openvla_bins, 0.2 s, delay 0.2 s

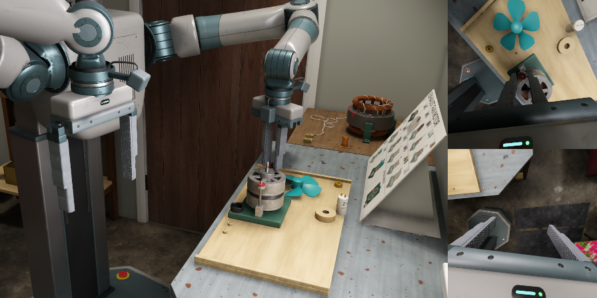R -206 62 788, -4 92 39, -53 31 -79, 128. L 126 36 1235, -4 92 39, 69 31 -65, 27. Base. Camera 635, 4 -92 -39

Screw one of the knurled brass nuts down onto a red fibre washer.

128 128 128 128 128 128 255 129 120 126 128 128 128 54 128 128 128
